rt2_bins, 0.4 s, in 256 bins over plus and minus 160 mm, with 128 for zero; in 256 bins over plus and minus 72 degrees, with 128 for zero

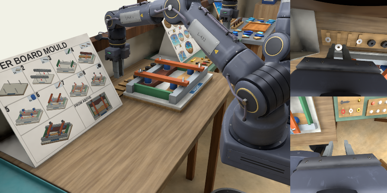R 331 -425 192, 0 0 -100, 0 -100 0, 36. L 636 24 82, 0 0 -100, 0 -100 0, 23. Base. Camera 5 892 515, 45 -77 -45, -86 -50 0

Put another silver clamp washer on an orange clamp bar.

0 128 128 128 128 128 128 171 78 116 167 128 128 128 255 128 128 128
